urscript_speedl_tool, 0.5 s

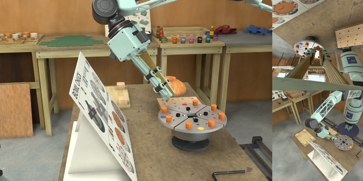R 96 360 1000, 59 76 -26, 40 0 92, 16. Base. Camera 507, 0 34 94, 100 1 0

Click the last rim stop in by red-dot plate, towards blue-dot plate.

speedl(in_tool([-0.036, 0.009, 0.035, 0.00, 0.00, 0.01]), a=5)
rq_move(255)
set_base([0.000, 0.000, 0.000])
